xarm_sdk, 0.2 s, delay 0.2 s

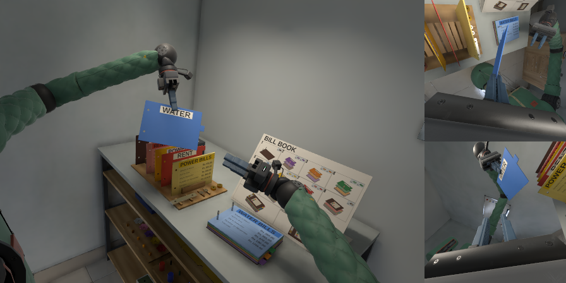R 693 33 268, -39 89 25, 39 41 -82, 25. L 703 331 355, -15 -54 -83, -38 -74 55, 1. Base. Camera 139 -436 605, 67 65 -36, 72 -68 10
right.set_servo_cartesian([693.1, 32.7, 268.2, -72.9, -30.5, 14.7])
right.set_gripper_position(195)
left.set_servo_cartesian([703.2, 331.1, 355.0, 146.2, -5.8, -23.6])
left.set_gripper_position(7)
base.move(0.0, 0.0, 0.0)

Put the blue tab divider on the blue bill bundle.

right.set_servo_cartesian([689.3, 55.9, 282.6, -71.0, -33.6, 17.0])
left.set_servo_cartesian([667.0, 247.0, 365.7, 132.0, -4.7, -33.3])
left.set_gripper_position(0)
